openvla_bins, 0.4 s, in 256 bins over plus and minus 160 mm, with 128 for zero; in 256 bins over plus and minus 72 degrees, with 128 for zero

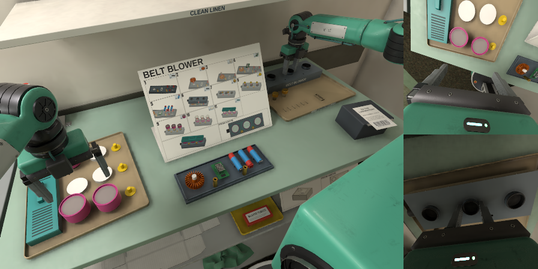R 398 -291 1066, 4 71 70, 90 -33 28, 39. L -270 106 510, 4 71 70, 85 -39 35, 110. Base. Camera 610, -4 -71 -70

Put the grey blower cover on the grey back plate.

127 117 118 128 128 128 68 128 128 128 128 128 128 255 128 128 128
